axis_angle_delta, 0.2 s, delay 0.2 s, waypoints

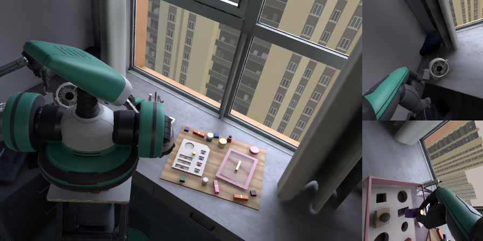R 529 -143 911, -9 -37 -92, 98 -21 -1, 3, tips 16 33 124, 16 58 126, 6 44 67, -10 42 60, -22 40 54. L 453 281 1142, 0 -1 -100, -99 -17 0, 23, tips 15 -21 124, 15 -73 126, 7 -44 74, -10 -40 66, -22 -39 60. Base. Camera -741 -182 2046, 73 -11 -67, -4 -99 13

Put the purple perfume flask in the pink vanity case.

right position: -0.1 0.0 -2.5; rotation: 0.69 -0.65 0.31 0.3; gripper: 0.1; thumb: 0.1 0.6 -0.2; index: 0.1 -0.5 -0.1; middle: 0.0 0.0 0.0; ring: 0.0 0.0 0.0; little: 0.0 0.0 0.0
left position: -0.1 0.0 0.0; gripper: 2.4; thumb: 0.0 0.0 0.0; index: 0.0 0.0 0.0; middle: 0.0 0.0 0.0; ring: 0.0 0.0 -0.1; little: 0.1 0.0 0.0
base: 0.0 0.0 0.0
